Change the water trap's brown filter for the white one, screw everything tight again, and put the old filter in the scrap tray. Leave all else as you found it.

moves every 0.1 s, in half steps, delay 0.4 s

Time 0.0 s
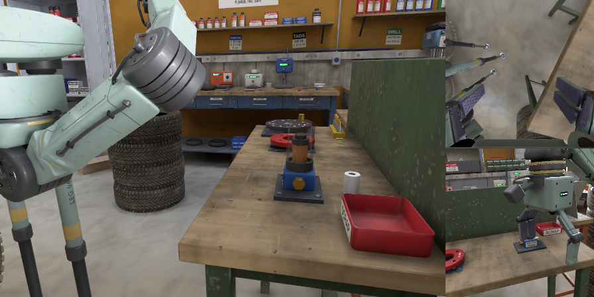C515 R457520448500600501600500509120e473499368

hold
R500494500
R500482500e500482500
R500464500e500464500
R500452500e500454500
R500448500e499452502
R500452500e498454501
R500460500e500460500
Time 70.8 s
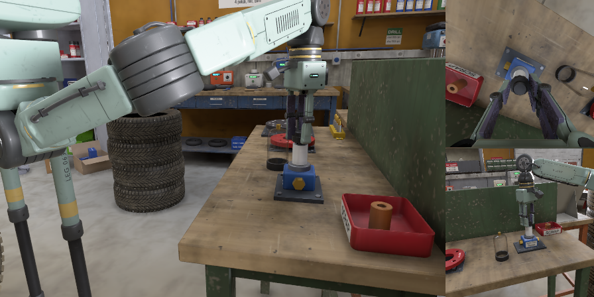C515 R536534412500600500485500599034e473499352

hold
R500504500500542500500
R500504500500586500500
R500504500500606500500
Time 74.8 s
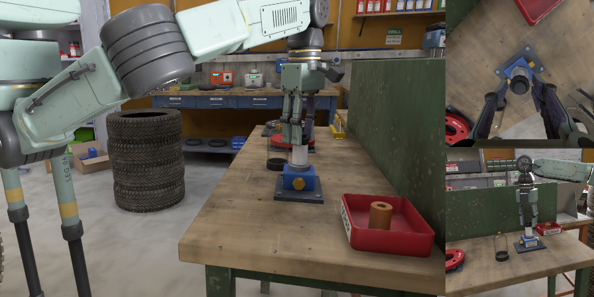C515 R536535412500600500437500423046e471495352

R500500500500390500500
R501500502500390500500e500500500
R500500500500390500500
R499500498500392500500
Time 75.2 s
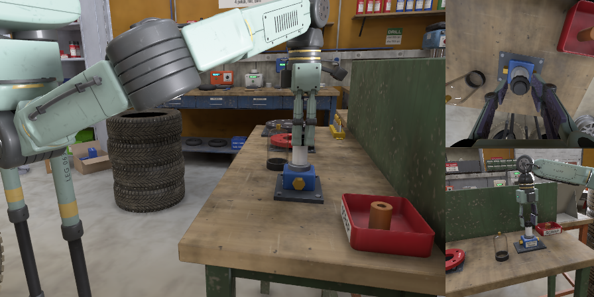C515 R536534412500600500513500401046e473499352

R500502500500390500500e500500500
R500500500500390500500e496490501
R500498500500390500500
R500500500500392500500
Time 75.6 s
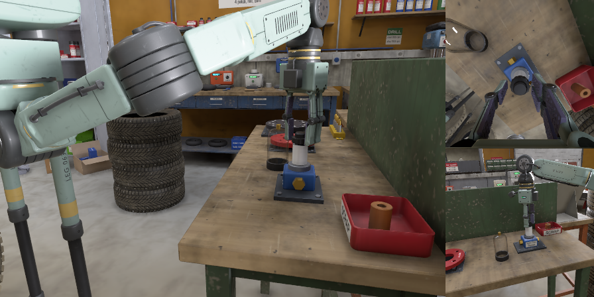C515 R536534412500600500581500441046e474500351

R500502500500392500500e498494499
R500500500500392500500
R500498500500390500500
R500502500500390500500e502506499
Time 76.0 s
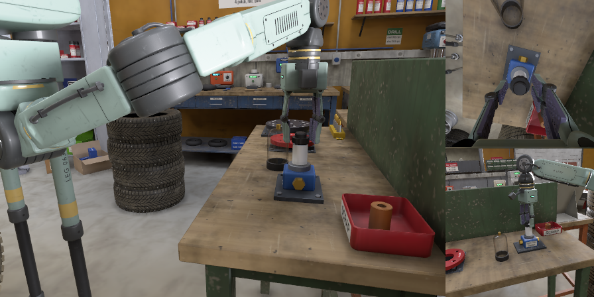C515 R536534412500600500598500520046e474501352

R500502500498398501483e494486502
R500498500498438501500
R500498500500486500500
R500502500502544499500
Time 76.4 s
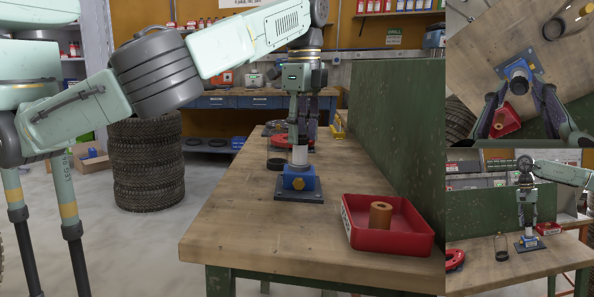C515 R536535412500600500553500585046e474500351

R501502502502588499500
R501502502500606500500
R501502502500610500500
R501502502500610500500
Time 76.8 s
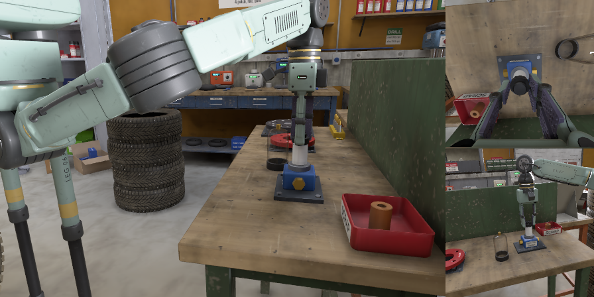C515 R536534411500600500542500591035e473498352

R501502502500610500500
R500502500500608500500
R500502500500612500500
R500502500500610500500e496490501
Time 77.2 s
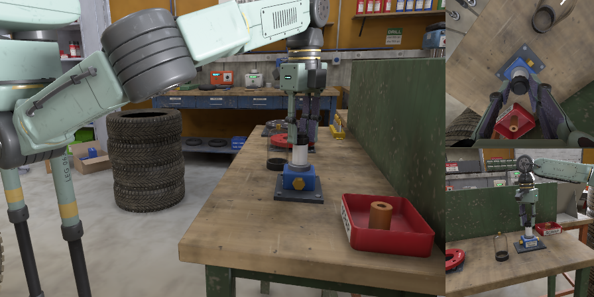C515 R536534412500600500594500533034e471494352

R500502500500608500500
R500502500500608500500e502502499
R500502500500610500500e504508499
R500502500500610500500
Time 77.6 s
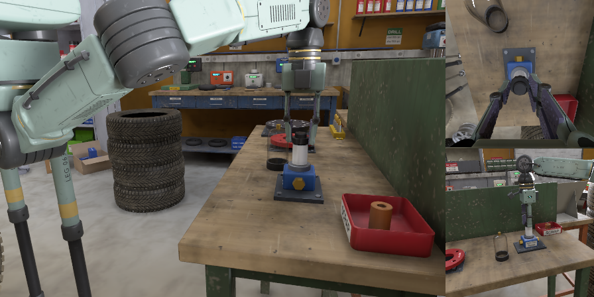C515 R536534412500600500589500453034e469490352

R500502500500610500500e502504499
R500502500500608500500
R498502501500610500500e500498500
R498502501500608500500e504506499
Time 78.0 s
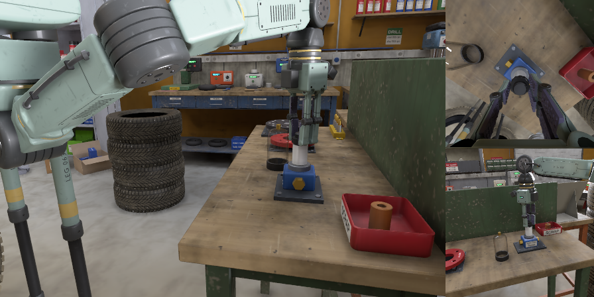C515 R536535412500600500527500404034e469489353

R498502501500608500500
R498502501500608500500e502500501
R498502501500608500500e504506499
R499502502500610500500
